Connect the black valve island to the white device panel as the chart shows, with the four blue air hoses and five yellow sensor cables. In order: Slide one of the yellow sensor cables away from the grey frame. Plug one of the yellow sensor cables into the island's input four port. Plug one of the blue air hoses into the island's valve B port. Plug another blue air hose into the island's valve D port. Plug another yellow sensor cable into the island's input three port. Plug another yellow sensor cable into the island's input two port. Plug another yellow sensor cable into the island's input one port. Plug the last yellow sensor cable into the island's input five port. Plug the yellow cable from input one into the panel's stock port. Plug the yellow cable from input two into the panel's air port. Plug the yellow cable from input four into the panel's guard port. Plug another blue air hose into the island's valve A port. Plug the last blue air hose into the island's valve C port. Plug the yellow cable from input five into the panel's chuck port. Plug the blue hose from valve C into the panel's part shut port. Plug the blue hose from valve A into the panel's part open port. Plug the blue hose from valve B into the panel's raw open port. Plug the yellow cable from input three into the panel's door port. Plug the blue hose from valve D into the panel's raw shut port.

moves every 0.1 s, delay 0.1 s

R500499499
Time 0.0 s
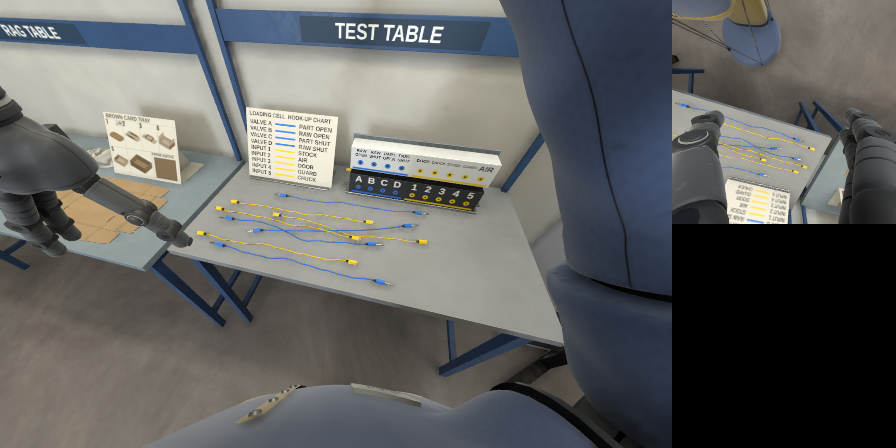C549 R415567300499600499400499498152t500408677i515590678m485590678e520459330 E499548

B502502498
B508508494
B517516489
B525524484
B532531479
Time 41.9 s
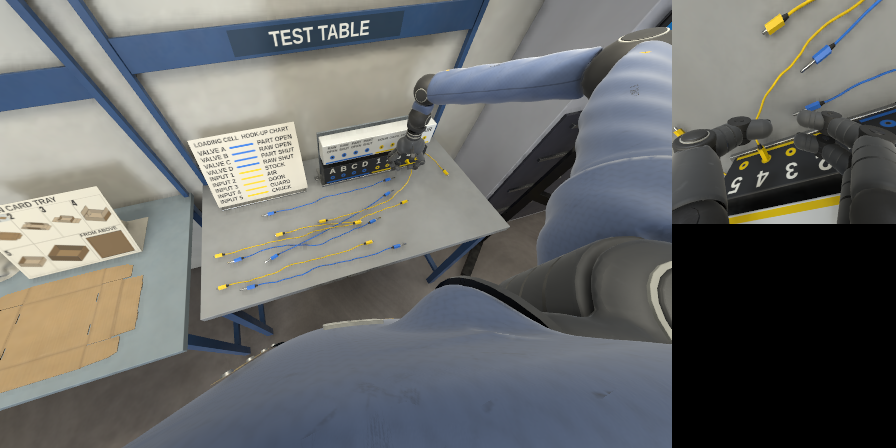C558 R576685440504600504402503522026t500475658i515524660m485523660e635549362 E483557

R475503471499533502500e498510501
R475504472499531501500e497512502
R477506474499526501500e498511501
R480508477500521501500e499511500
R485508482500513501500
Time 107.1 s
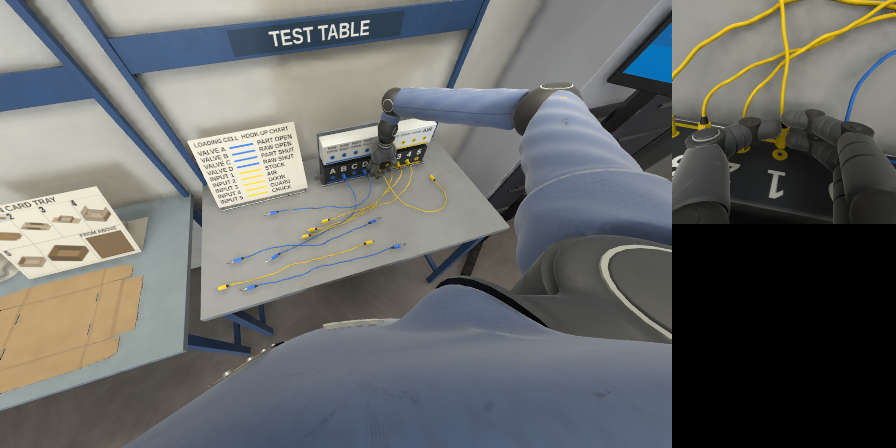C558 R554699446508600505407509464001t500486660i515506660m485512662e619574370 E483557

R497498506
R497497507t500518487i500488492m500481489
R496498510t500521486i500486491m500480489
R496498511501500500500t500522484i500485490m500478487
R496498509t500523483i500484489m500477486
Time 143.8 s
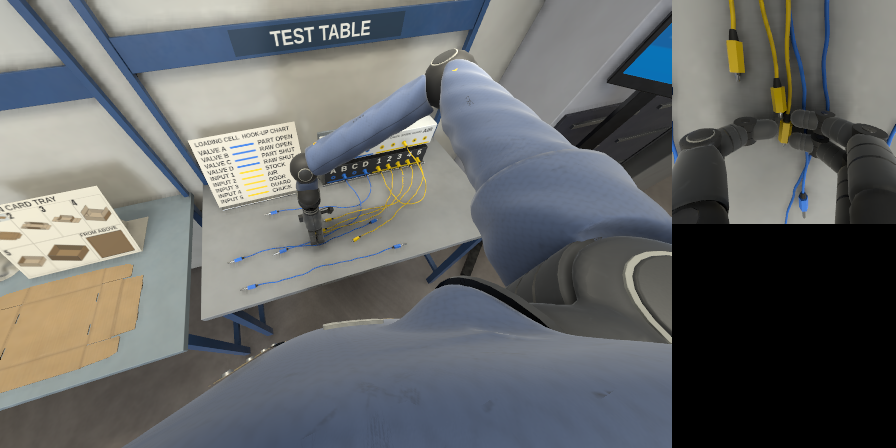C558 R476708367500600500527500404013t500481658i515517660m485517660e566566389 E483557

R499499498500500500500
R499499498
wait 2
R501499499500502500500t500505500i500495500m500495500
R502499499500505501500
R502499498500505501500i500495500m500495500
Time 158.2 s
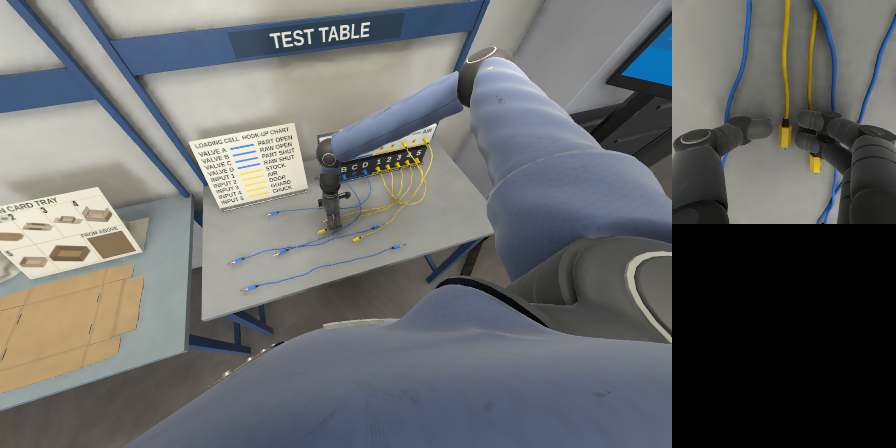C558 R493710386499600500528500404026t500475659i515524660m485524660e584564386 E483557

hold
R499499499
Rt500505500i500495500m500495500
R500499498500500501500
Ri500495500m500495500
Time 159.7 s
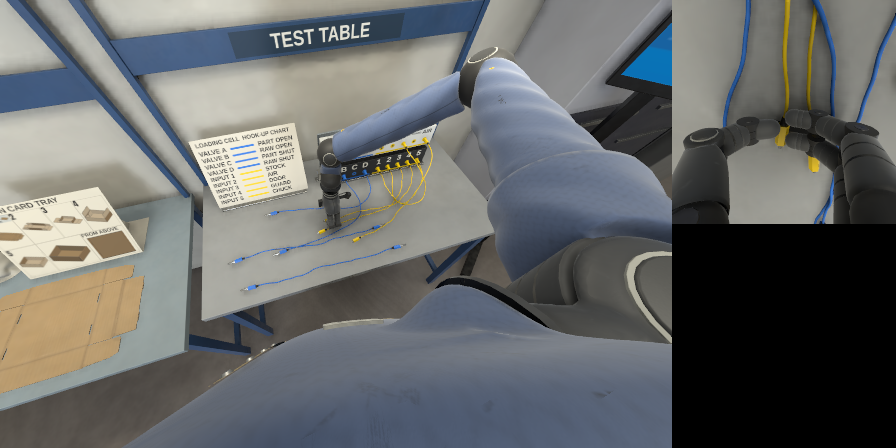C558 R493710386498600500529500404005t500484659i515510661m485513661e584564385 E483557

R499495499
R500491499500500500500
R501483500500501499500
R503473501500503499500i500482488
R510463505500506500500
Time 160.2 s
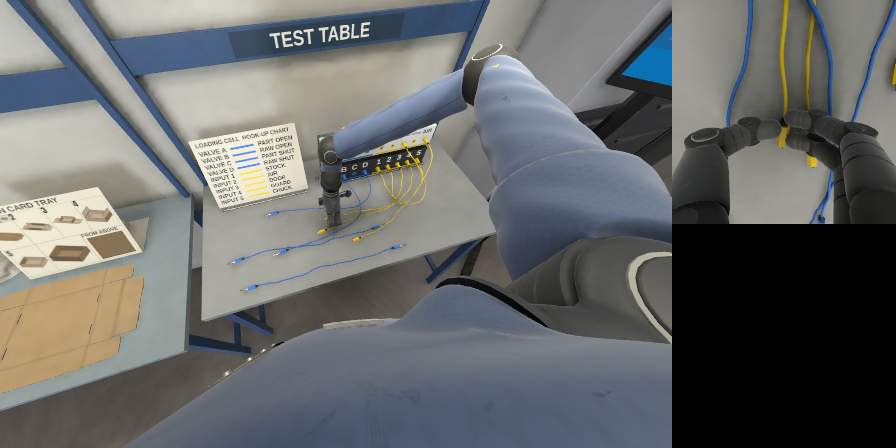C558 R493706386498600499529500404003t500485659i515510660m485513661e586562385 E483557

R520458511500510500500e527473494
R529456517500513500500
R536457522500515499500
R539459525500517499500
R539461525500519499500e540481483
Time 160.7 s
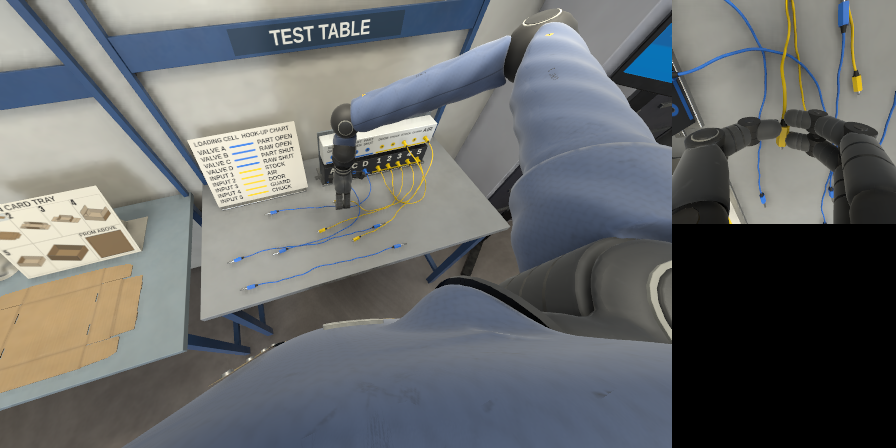C558 R506682394498600501509501400003t500485659i515509660m485513661e602547381 E483557

R540463524500520499500e538482482
R541464525500521499500e536483481
R543469524500521499500e533487481
R545472524500521499500e533490480
R548478524500522499500e531495480
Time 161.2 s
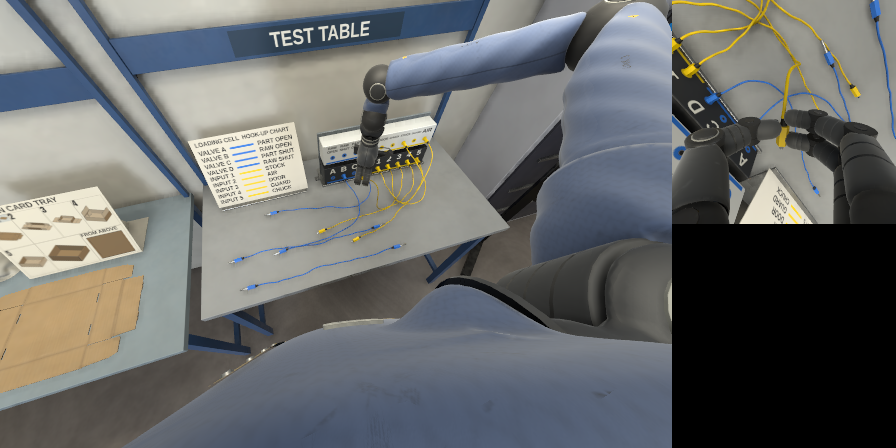C558 R529665408498600502471501404003t500485659i515509660m485513661e623538370 E483557

R551486524500522499500e529500480
R552490524500522499500e528500480
R553495523501522499500e525502481
R553496522501521499500
R554496522501520499500
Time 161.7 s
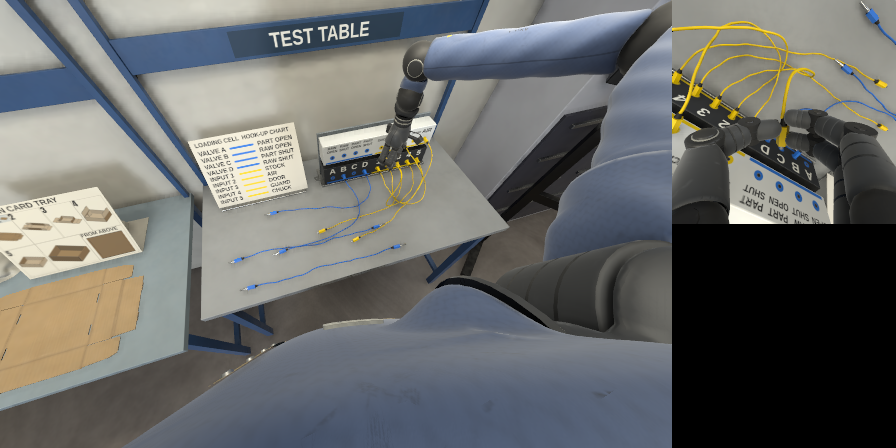C558 R554658420499600502437501422003t500485659i515509660m485513661e639537359 E483557

R555495523501519499500
R554494524500518499500e514502488
R550497528500517499500e506500495
R543503535501516499500e496503504
R529512535501513498500
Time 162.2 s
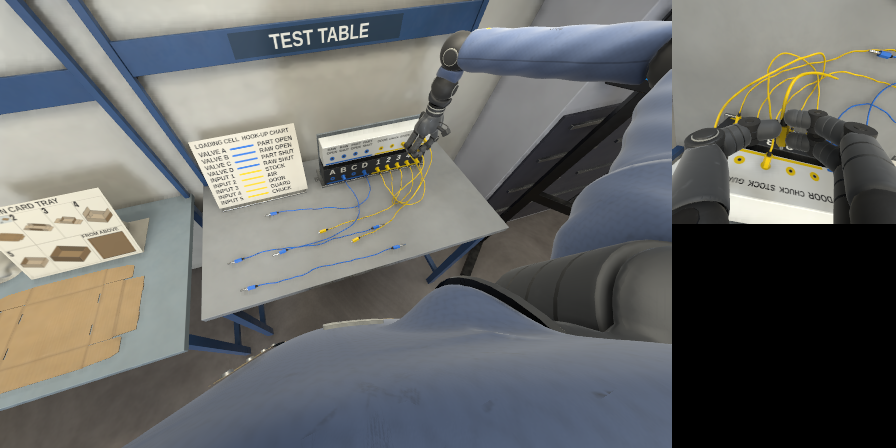C558 R584657434500600502413501450003t500485659i515509660m485513661e648539351 E483557

R511520531501509498500
R499523522501505499500
R496520511501503499500
R496513504
R498506500
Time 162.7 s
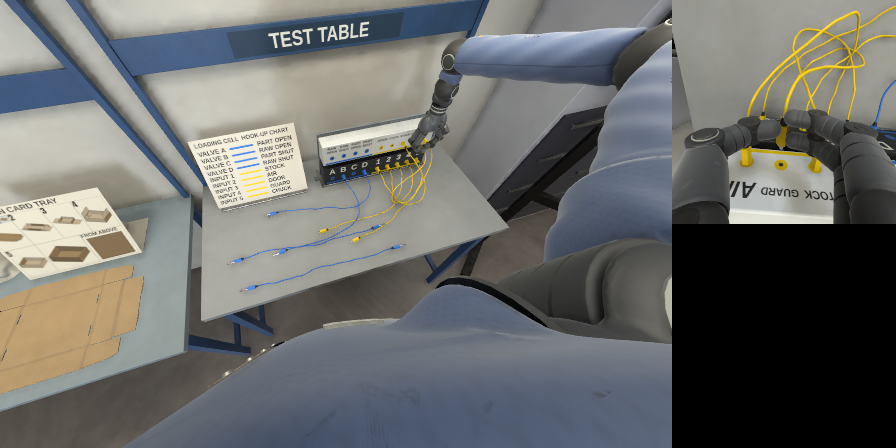C558 R595666450501600501405501468003t500485659i515509660m485513661e640543358 E483557

hold
hold
hold
hold
hold
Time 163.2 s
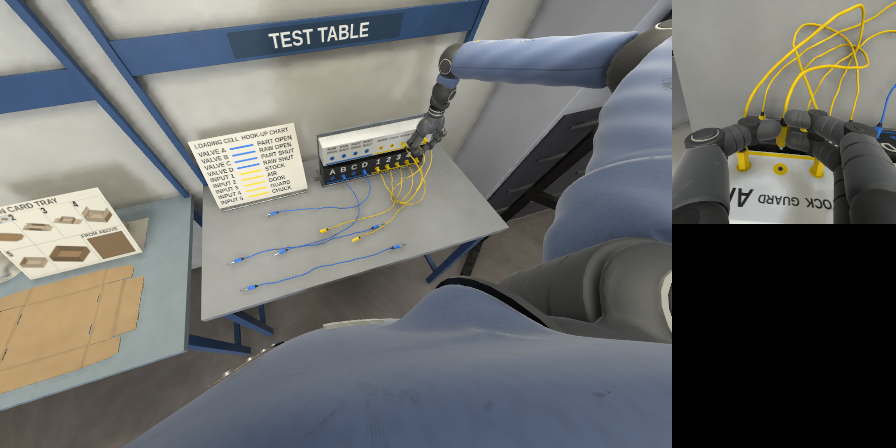C558 R594669451502600502405502468003t500485659i515509660m485513661e640544359 E483557

R498498499
hold
hold
R499498498
hold
R498498502
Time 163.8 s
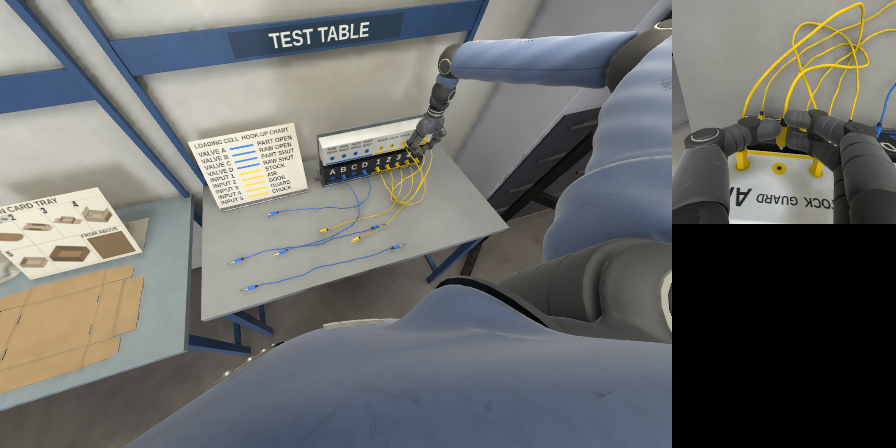C558 R594669451502600502405502468003t500485659i515509660m485513661e640544359 E483557

R497498507
R495498511500499500500
R495498513
R496498510
R497497507
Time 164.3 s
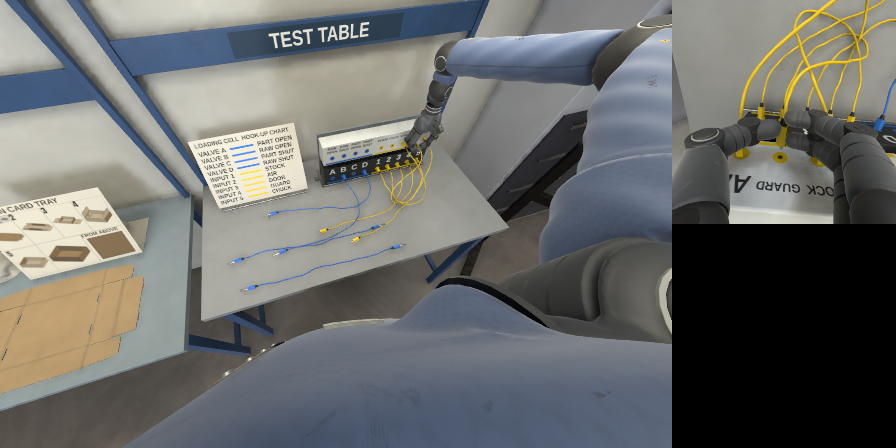C558 R592669456501600502405502467003t500485659i515509660m485513661e635545362 E483557

R498497504
R498498504e490500507
R497498505
R496497507
R496498509
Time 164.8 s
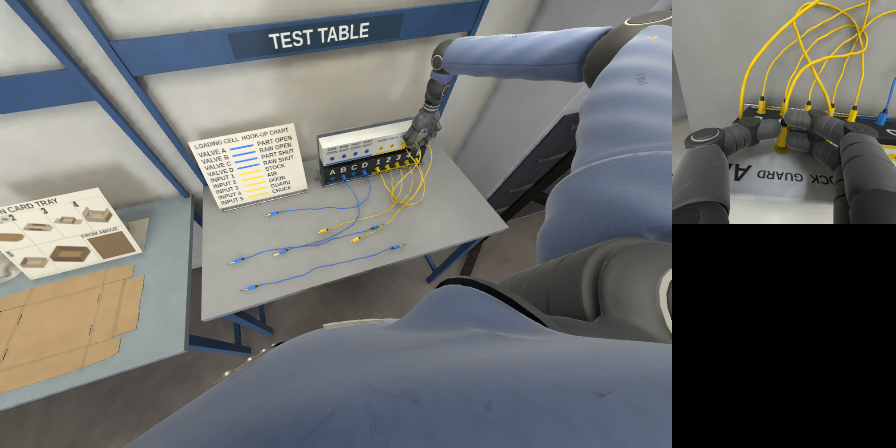C558 R591669460501600502405502467003t500485659i515509660m485513661e632544365 E483557

R495497510
R495497510
hold
R497497505
R498498502
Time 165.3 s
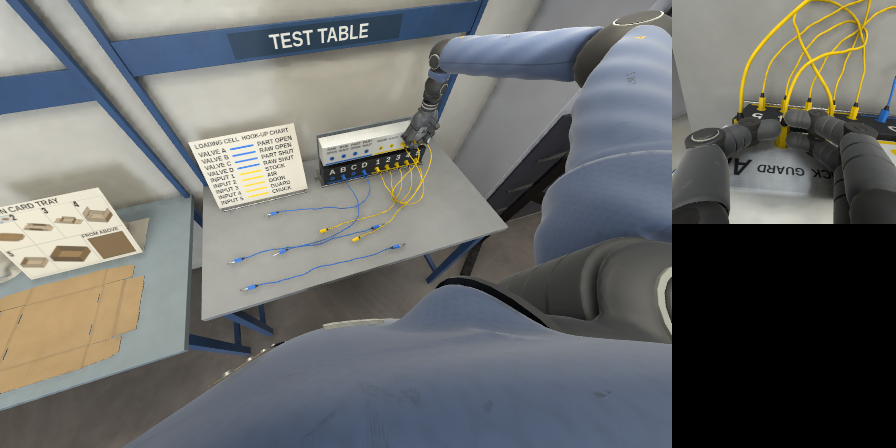C558 R591669463502600502405502467003t500486659i515510660m485513661e629545368 E483557

R499498500
R499497499
hold
R498497499
hold
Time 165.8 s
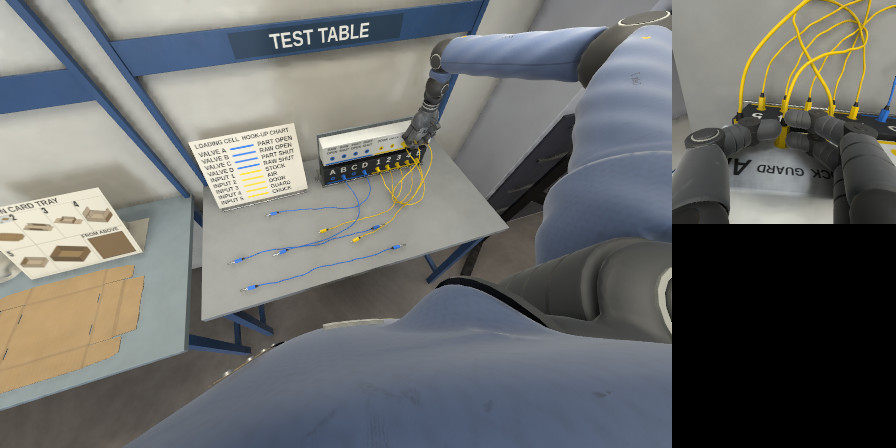C558 R591669462502600502405502468003t500485659i515509660m485513661e630545366 E483557

hold
R499498498t500519486i500484490m500482489
R499498497t500508493i500496495m500493495
R499497497500500499500t500495499i500509499m500506499
Rt500489501i500514500m500511500
R499496498501500499500t500488502i500515501m500512500
R499496498t500492501i500509501m500512501
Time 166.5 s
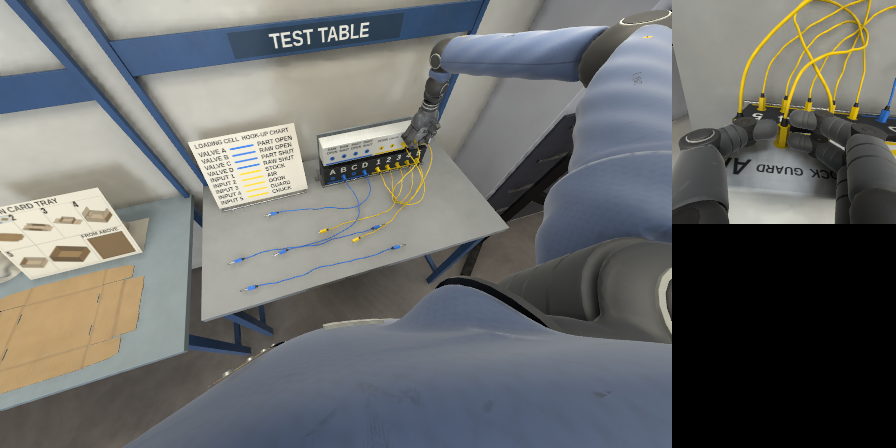C558 R591669461502600502405503468016t500479659i515518660m485517659e630544365 E483557

R499495498t500498499i500503500m500510501
R499493498500500499500m500507501
R500485497m500501501
R499476493m500497500
R495469483500502500500m500496500
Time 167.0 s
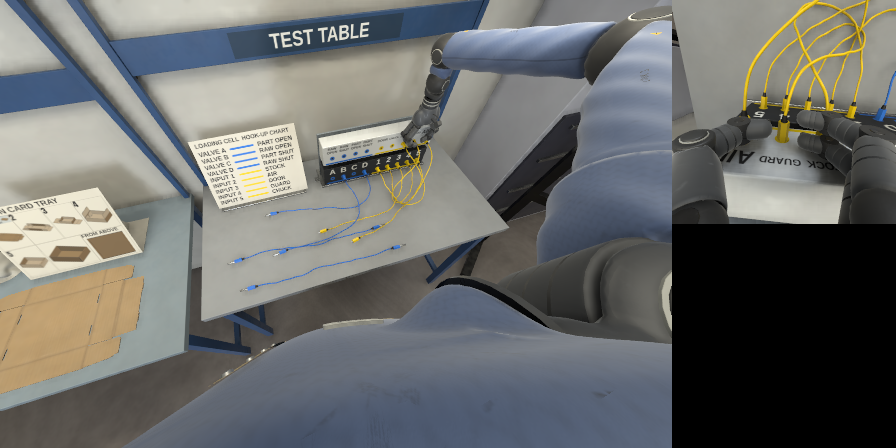C558 R591664460503600503405504468029t500474658i515524660m485528660e632543364 E483557

R489469472500505500500e512487490
R479482460500511500500
R468496452499517501500m500499500
R466506449499522501500e506498495
R466509450499524501500e503496497
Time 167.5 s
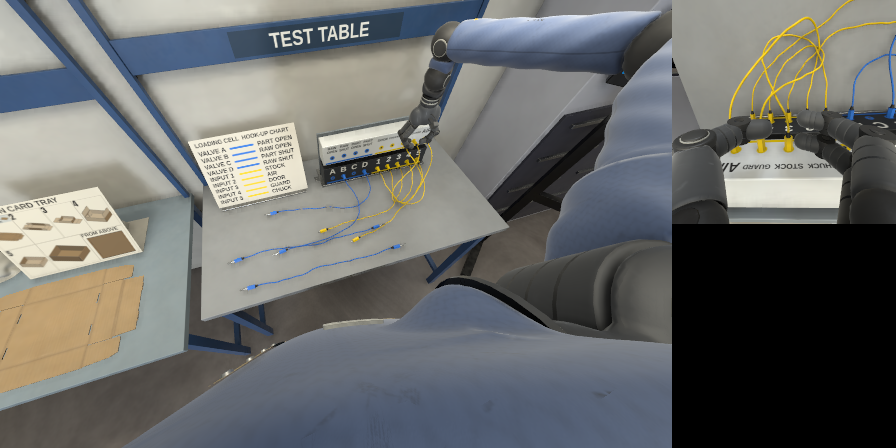C558 R582654445503600503401504483027t500475658i515524660m485524660e640538358 E483557

R467509449499526501500e504504497
R468510449499527502500e506511496
R470510450499527502500e505511497
R471513450499528502500e502511499
R471517452500528501500
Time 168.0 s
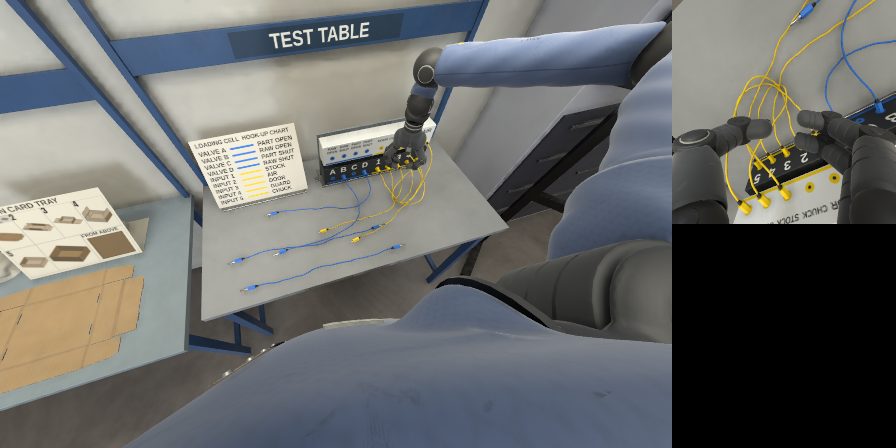C558 R564661415503600502407502537027t500475658i515524660m485524660e644539355 E483557

R472521454500527501500
R473526456499526501500
R475532457499526501500
R476536459500524501500e491521508
R478537462501521501500e491520508
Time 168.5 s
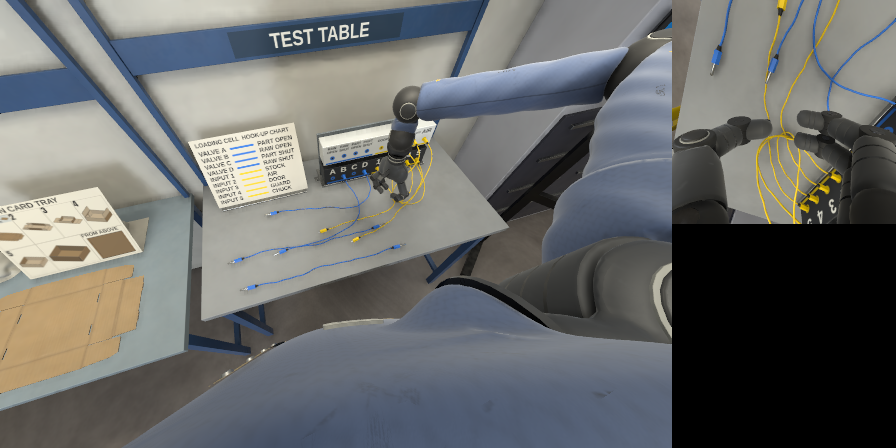C558 R551674394504600501433502575027t500475658i515524660m485524660e640548359 E483557

R481533467501516501500e490521507
R484527472500512501500e495525503
R487519478500507501500
R491512485500503501500
R495506491
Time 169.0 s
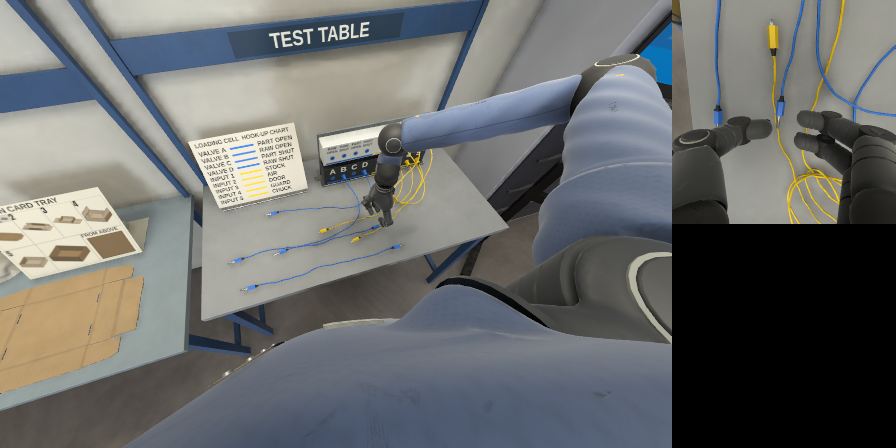C558 R541691378503600501457500590027t500475658i515524660m485524660e634559363 E483557

R498502495
R499500498500500500500
hold
R499498499
hold
hold
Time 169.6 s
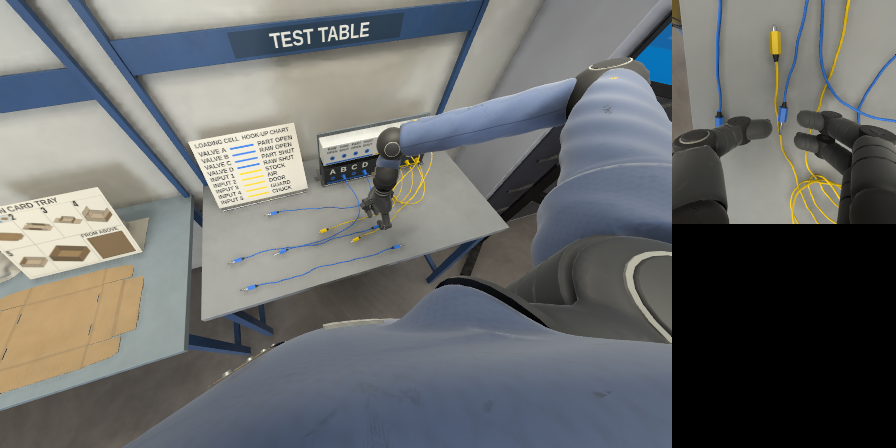C558 R540693376503600501458500591027t500475658i515524660m485524660e633561363 E483557

hold
R500499498
hold
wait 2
R500503499500501500500
R500509498500502501500
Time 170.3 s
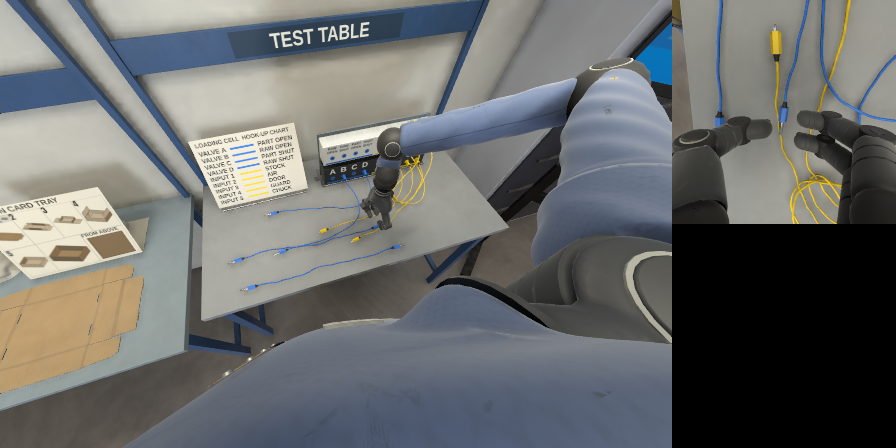C558 R540693376503600501458500591027t500475658i515524660m485524660e634561363 E483557

R499514498500502501500
R499518499500502501500
R499520498499502502500
R499520498e500511498
R499517499500501501500e498507500
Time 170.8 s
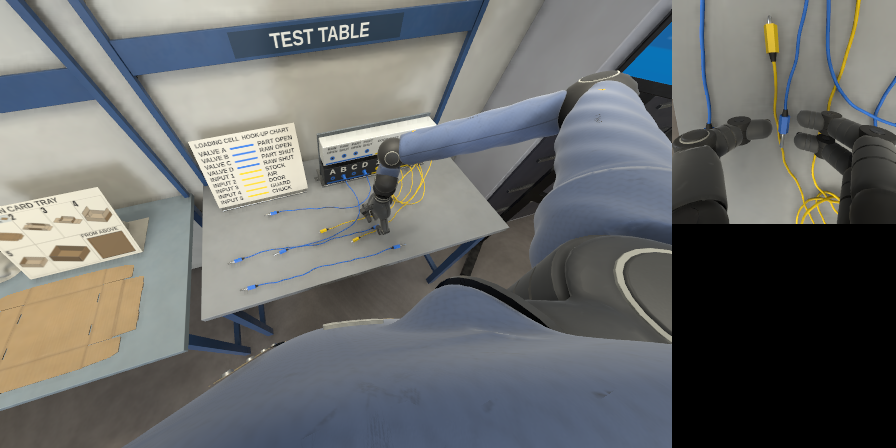C558 R540703375501600499461501592027t500475658i515524660m485524660e634566363 E483557

R499513499
R499508499
R500504498501500500500
hold
hold
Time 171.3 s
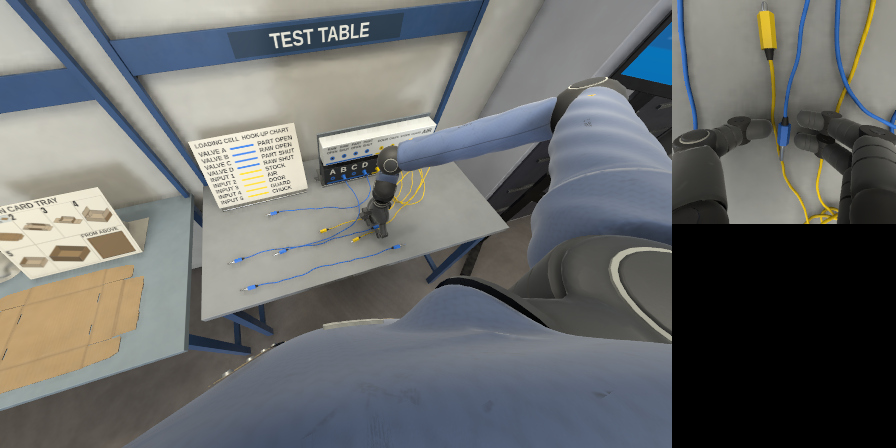C558 R540709375500600500462500592027t500475658i515524660m485524660e632569363 E483557

R499499499
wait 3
Rt500505500i500495500m500495500
R499498499500501499500
Ri500495500m500495500
Rt500503500i500495500m500495500
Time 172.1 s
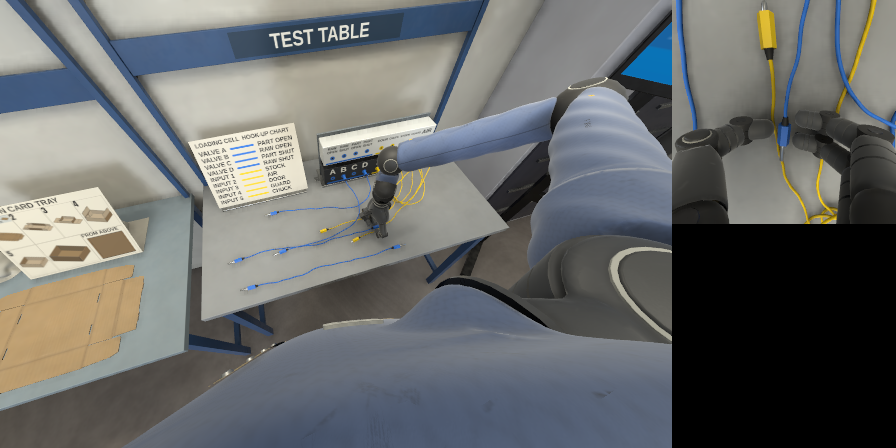C558 R540710375501600500462500593020t500478658i515521660m485520660e632569363 E483557

R500499499501500499500t500503500i500495500m500495500
Rt500503500i500495500m500495500
Rt500503500i500495500m500495500
R499498499t500504500i500495500m500495500
Rt500504500i500495500m500495500
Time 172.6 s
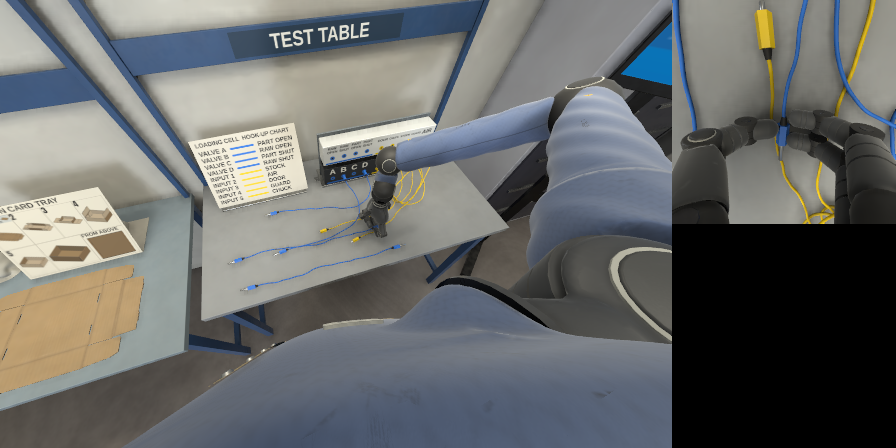C558 R540710375502600501463500593009t500482659i515514660m485514660e631569364 E483557

Rt500499500i500495500m500500499
Ri500495500m500500499
R500498498t500506496i500496497m500495497
R500494498t500515492i500491494m500488494
R499487499t500522486i500486489m500482490
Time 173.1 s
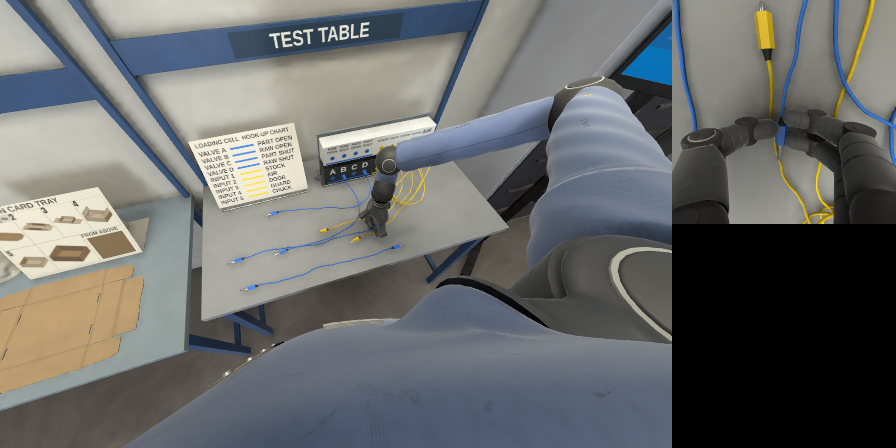C558 R540709375502600501463500593005t500483659i515508661m485512660e631569364 E483557

R499477500500496500500t500523485i500484489m500481489
R498469501499491499500i500483489m500480488
R493462504498484499500t500522485m500479488e496479505
R487459509498478498500e490476510
R479465518498474498500e479478516
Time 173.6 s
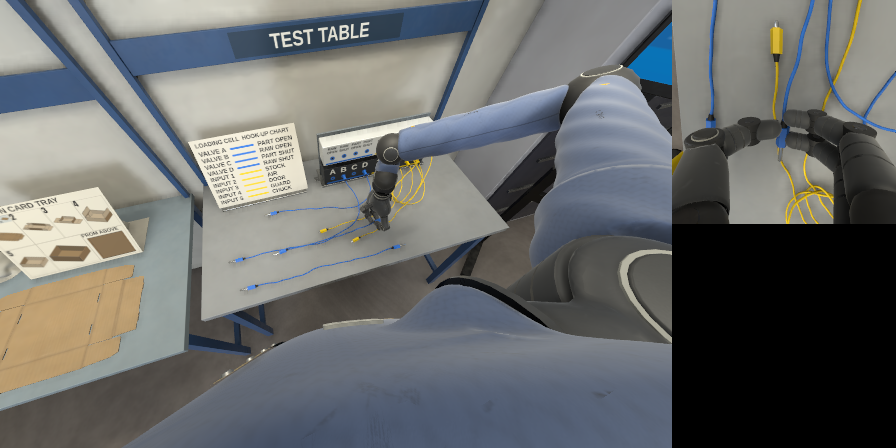C558 R539696376502600500450501587003t500485659i515509660m485513661e632562364 E483557

R473475524497471497500
R469487527498470497500
R467495528498470497500
R468500528499469497500
R468502528500469497500e456496520
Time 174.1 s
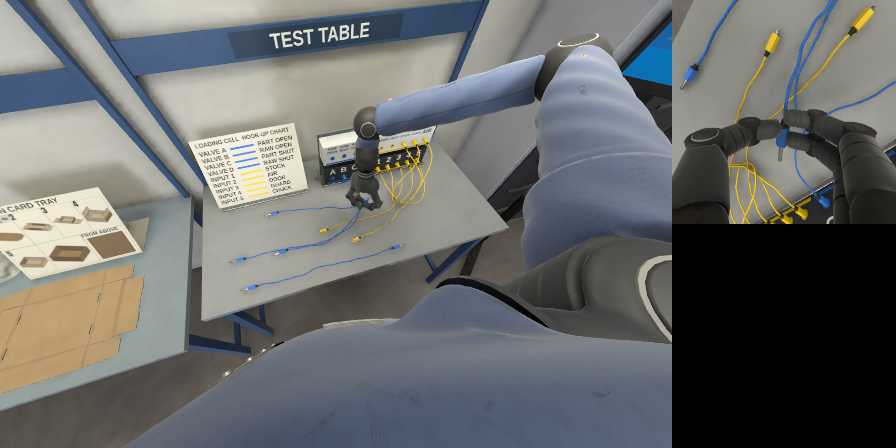C558 R525686389507600498413507548003t500485659i515509660m485513661e615554375 E483557

R469504528500470497500e453496519
R469506530500470497500
R470511532501471497500
R473515533501474497500e460505511
R479518530501479498500e467506508
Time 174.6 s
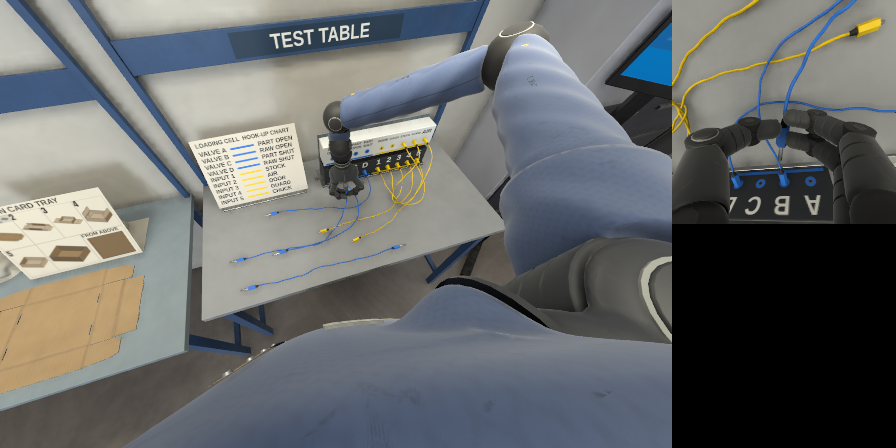C558 R510689405512599501401512498003t500485659i515509660m485513661e590553385 E483557

R485518525502484499500e475509505
R492515518502491500500e484509503
R495511513
R498507506
R498501502501500500500
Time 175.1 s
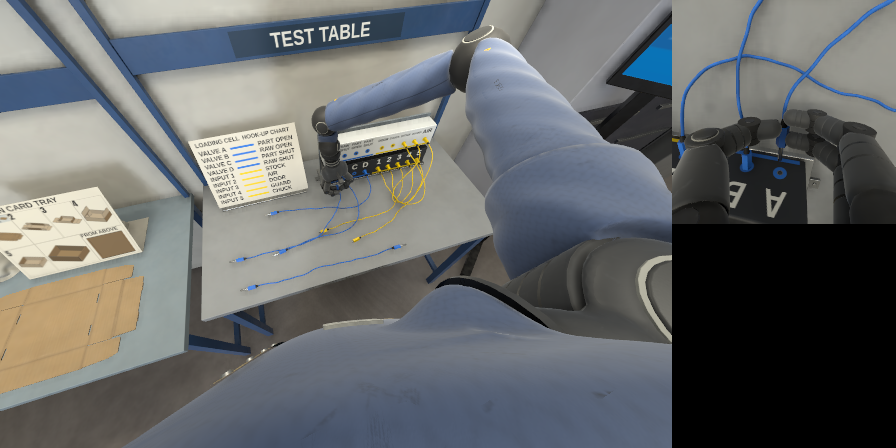C558 R502698419514599505406515468003t500485659i515509660m485513661e577556387 E483557

R499500499
hold
hold
R499498499501500500500
R498498501502499500500
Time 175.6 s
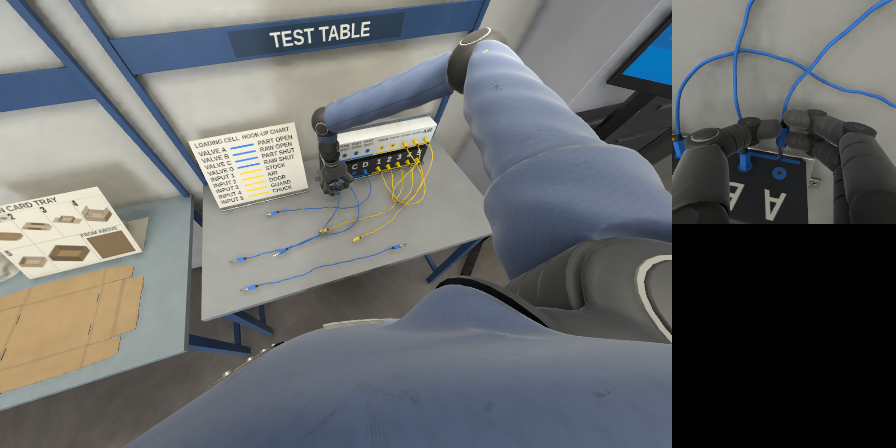C558 R501700420514599506406515468003t500485659i515509660m485513661e576557388 E483557

R498498504502499501500
R497498505502499501500
R497498505503499501500
R497498504
R498499504
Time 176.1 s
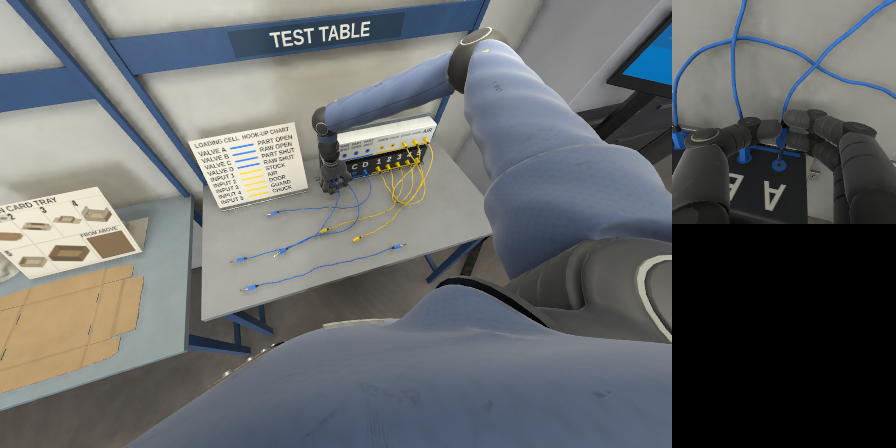C558 R500700423512599510407515467003t500485659i515509660m485513661e577556387 E483557

R498499504
R498498504
R498498503
R498498503
hold
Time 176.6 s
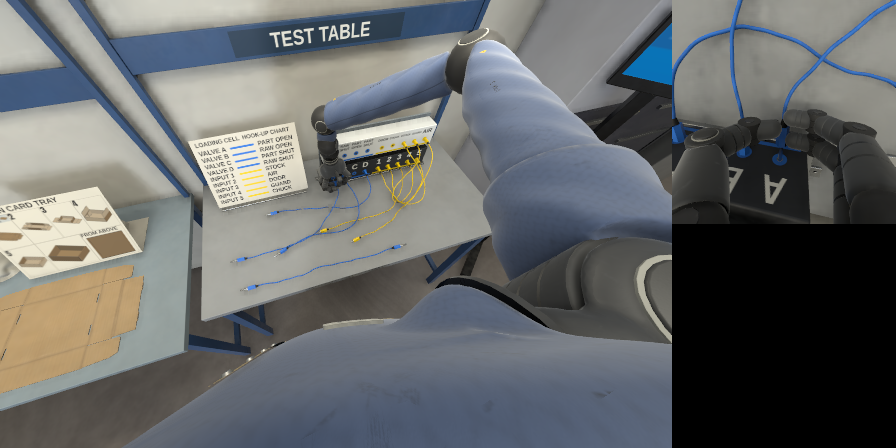C558 R499700426512599510407515467003t500485659i515509660m485513661e576557388 E483557

hold
hold
R499498503
R497498507
R496498508
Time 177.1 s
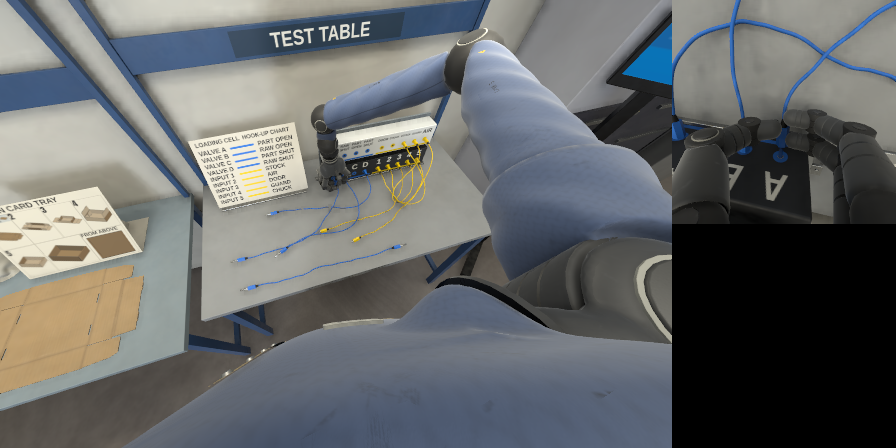C558 R499700427512599510407515467003t500485659i515509660m485513661e575557388 E483557

R496498509
R496498510
R496497511
R495498514
R494498515
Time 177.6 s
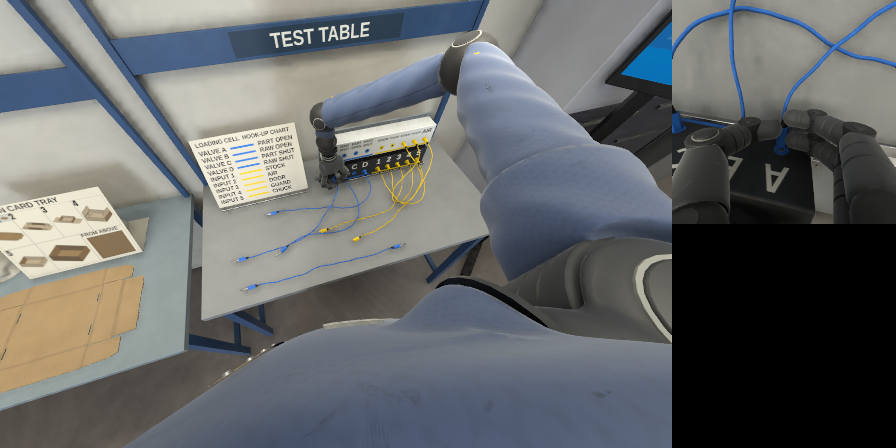C558 R498700432512599510407515467002t500486659i515509660m485513661e572558389 E483557

R496498509
hold
R498498504
R499498502e499497500
R499498500
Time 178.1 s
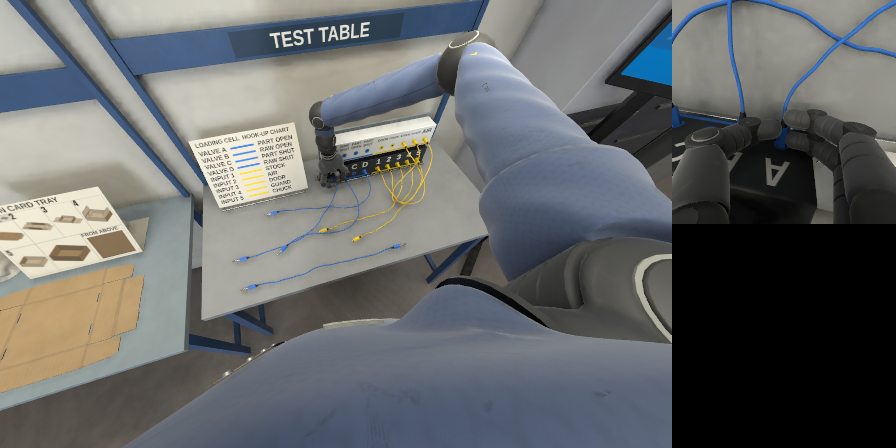C558 R497700433512599510407515467002t500486659i515509660m485513661e571558389 E483557

R499498499
hold
hold
R499498498t500520486i500485490m500481489
R500498498500499499500t500508494i500496495m500492494
R500498497t500495498i500510499m500506498
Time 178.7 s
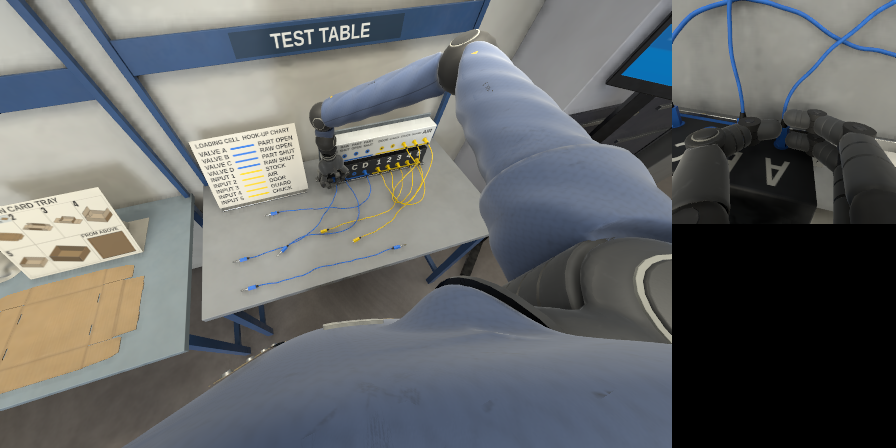C558 R498700432512599510407515467003t500486659i515509660m485513661e572557388 E483557

Rt500489500i500515500m500511499
R500497498t500488501i500516501m500512500
R499496499501500499500t500492501i500509501m500508501
R499495498t500498500i500503500m500503500
R499493497
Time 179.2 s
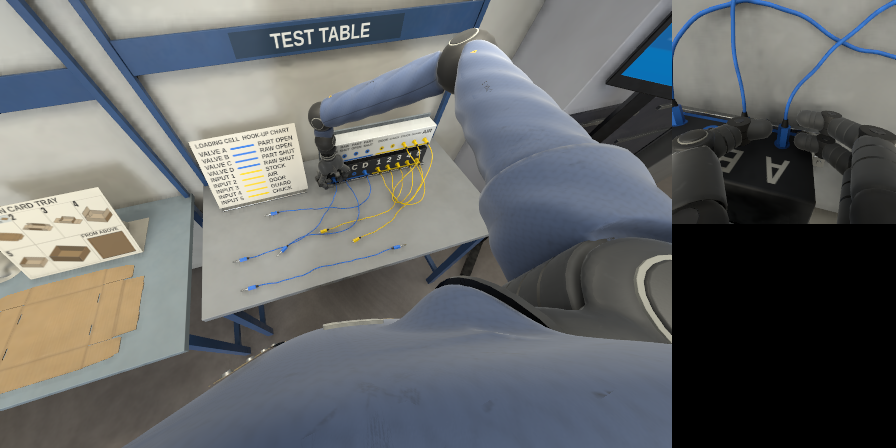C558 R497699432514598511407517467027t500474659i515524660m485524660e571557388 E483557

R500485495i500499500m500499500
R501478490500501500500
R507474480500503500500
R515475469500506500500
R525482461499513501500e532493494
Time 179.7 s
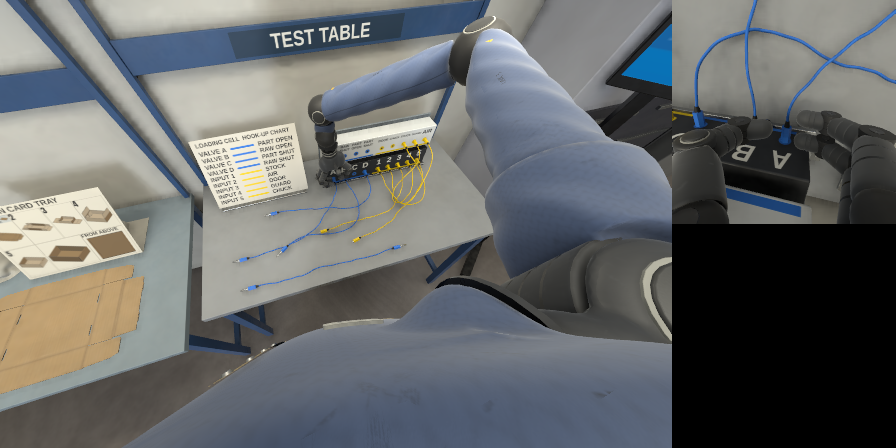C558 R500690426514598511406517470026t500475659i515524660m485523660e576552388 E483557

R532490456498519502500e539498491
R534496455498524502500e541504489
R534499457498527502500
R533500458499528503500
R532500460499529503500
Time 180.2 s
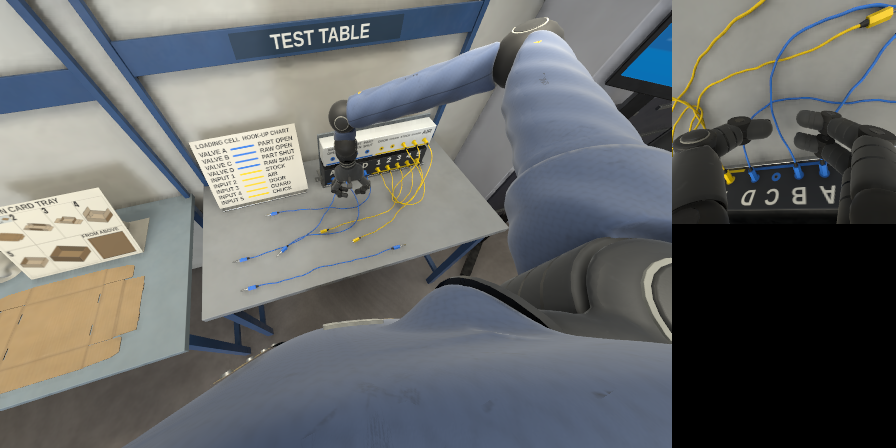C558 R517687403513599504401512510026t500475659i515523660m485523660e597551382 E483557

R531500460499530503500e543508481
R531500460499530503500e543505479
R531499461500529503500e545506476
R531500460501529503500e545509473
R531500460501529502500e545506472
